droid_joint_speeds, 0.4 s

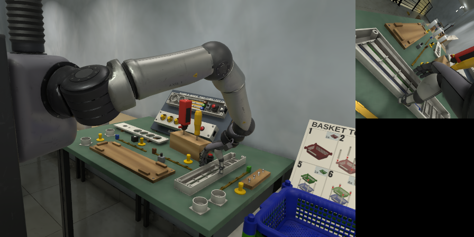R joints 117 39 4 75 18 -51 -120, 501 -288 36, 0 0 -100, 26 96 0, 70, tips 13 -1 104, 18 82 105, 3 82 105, -10 82 102. Torso joints 764. Base. Camera -318 -536 433, 87 42 -26, 44 -90 5

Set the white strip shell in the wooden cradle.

[-0.01, 0.00, 0.01, -0.01, 0.00, 0.00, 0.00, 0.38, 0.000, 0.009, 0.000, 0.000, -0.004, 0.000, 0.000, -0.007, 0.000, 0.000, -0.018, 0.000, 0.000, 0.000, 0.000, 0.000]
